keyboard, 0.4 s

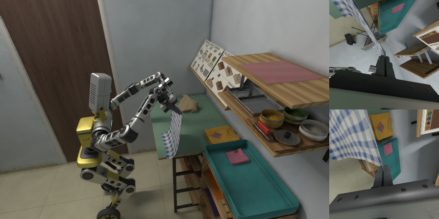R 63 658 1011, 68 74 2, 73 -67 12, 2. L 18 662 1297, 42 34 -84, 77 -62 13, 2. Base. Camera 1826, -3 53 85, 100 5 0

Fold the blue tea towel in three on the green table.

R> a48 r30 s9 l5 x2 L> a47 r30 s8 x2
